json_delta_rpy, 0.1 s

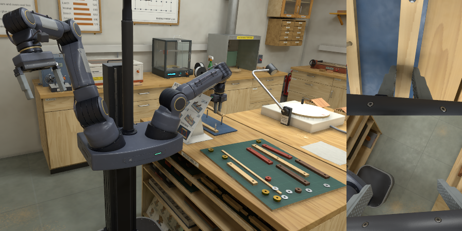R 254 -389 441, 35 20 -91, 50 -86 0, 110. L -184 716 91, 0 0 -100, 0 100 0, 25. Base. Camera 1176 -497 675, -80 50 -33, 52 85 4

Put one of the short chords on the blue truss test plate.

{"right": {"position": {"x": 0.5, "y": -0.3, "z": -0.2}}, "left": {"position": {"x": -0.3, "y": 0.4, "z": -3.4}, "rotation": {"roll": 0.1, "pitch": -2.1, "yaw": -0.3}, "grip": 0.12}}
